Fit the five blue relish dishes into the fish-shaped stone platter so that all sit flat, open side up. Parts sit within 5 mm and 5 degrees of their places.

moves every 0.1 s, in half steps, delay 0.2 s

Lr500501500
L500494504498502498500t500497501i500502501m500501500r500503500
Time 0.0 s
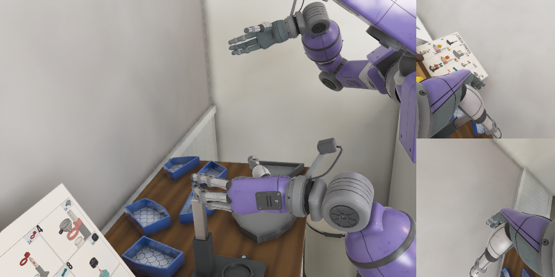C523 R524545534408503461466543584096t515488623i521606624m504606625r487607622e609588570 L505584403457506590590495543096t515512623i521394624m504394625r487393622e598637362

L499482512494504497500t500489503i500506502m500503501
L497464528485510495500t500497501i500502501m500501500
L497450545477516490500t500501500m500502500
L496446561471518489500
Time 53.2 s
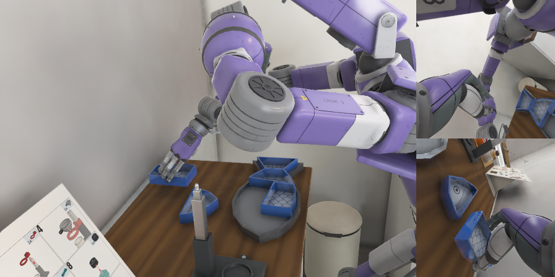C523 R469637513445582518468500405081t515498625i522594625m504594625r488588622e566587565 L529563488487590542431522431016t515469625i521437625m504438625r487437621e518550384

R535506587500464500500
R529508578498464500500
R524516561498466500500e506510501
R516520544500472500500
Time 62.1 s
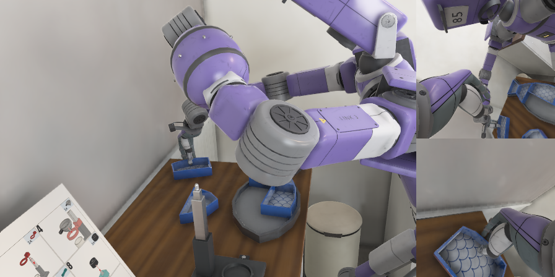C523 R475649549504600492463509592016t515531624i521563625m504561625r488562622e555590552 L507563463487590542431522431016t515469625i521437625m504438625r487437621e523557370

Rt500504500i500496500m500495500r500494500
Rt500504500i500496500m500495500r500494499
Rt500505500i500496500m500495500
Rt500505500i500495500m500495500r500497500
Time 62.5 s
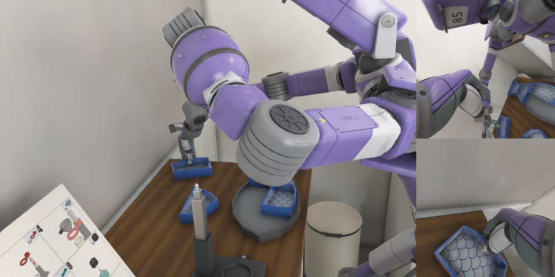C523 R475649549504600492463509592007t515536624i521559625m504557625r488556622e555590552 L507563463487590542431522431016t515469625i521437625m504438625r487437621e523557370

Rt500501500i500495500m500499500
Rt501513495i499494497m500497498r500498500
Rt503527487i499487493m500493495
Rt505537479i498481490m501490494
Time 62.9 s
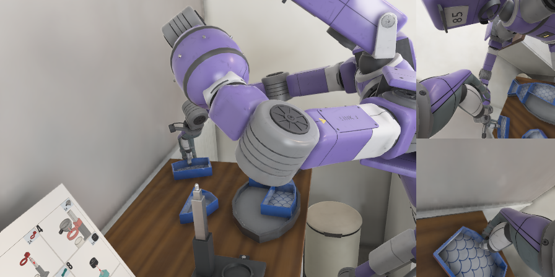C523 R475649549504600492463509592001t515537625i521555626m504553626r488551622e555590552 L507563463487590542431522431016t515469625i521437625m504438625r487437621e523557370

R500498500t504535481r501494497
R500488500
R502474498500498500500i496480490m500489495
R508456486498492500500i496480490
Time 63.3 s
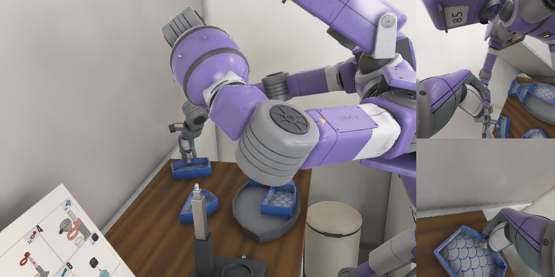C523 R475649549504600492463509592000t517541624i523555625m505553625r488550622e555590552 L507563463487590542431522431016t515469625i521437625m504438625r487437621e523557370

R517442472498484500500
R528442454498476498500
R539450436498468498500m501491495r500498499
R548468420497464496500
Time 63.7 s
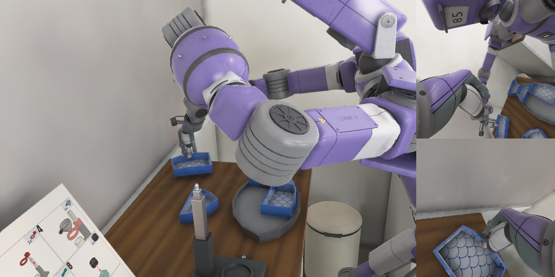C523 R476642546504600492457509590000t517540624i523555625m504552625r488548620e556588555 L506563463487590542431522431016t515469625i521437625m504438625r487437621e523557370

R552482411495464497500e516492517
R555494406495464497500
R556498408497464496500
R555500406497462496500
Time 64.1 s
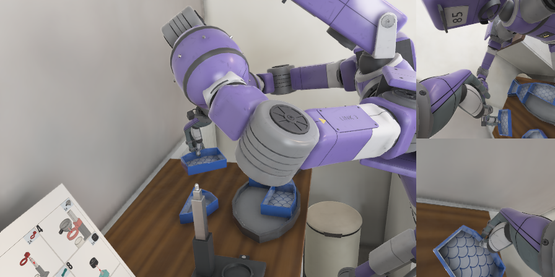C523 R487634528507599492435511575000t517540624i522555625m505552625r487548620e561585560 L507563463487590542431522431016t515469625i521437625m504438625r487437621e523557370

R555500406497462496500
R557500404497462494500
R557500406497464494500e484502483
R551500413497464496500e482498481
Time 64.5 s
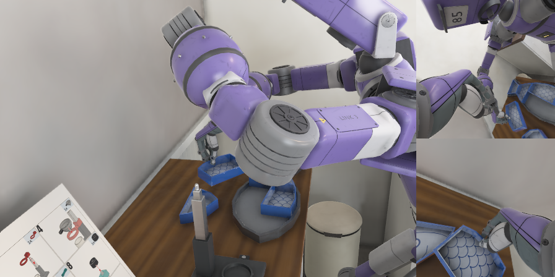C523 R499634509510599494417512555000t517540624i522555625m505552625r487548620e560588559 L507563463487590542431522431016t515469625i521437625m504438625r487437621e523557370

R544500422497464496500t501535480
R535498438497466496500
R526498456499472496500
R516500475499480496500
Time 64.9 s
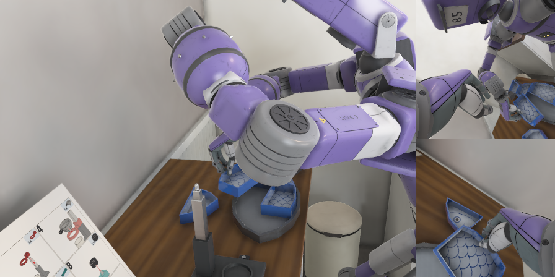C523 R509634492514599496406515531000t517540624i522555625m505552625r487548621e557588555 L507563463487590542431522431016t515469625i521437625m504438625r487437621e523557370

R508500488500486498500
hold
R500498500
R498498500498500498500
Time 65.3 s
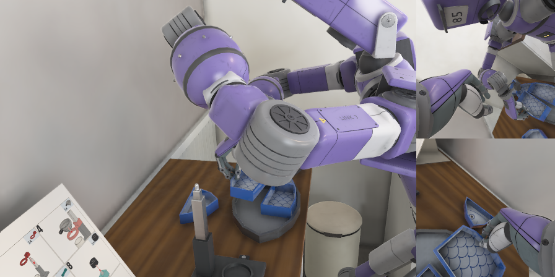C523 R512634487516599498403516518000t517540624i522555625m505552625r487548621e556588555 L507563463487590542431522431016t515469625i521437625m504438625r487437621e523557370

hold
hold
R500508500499496496500
R500516500497490493500
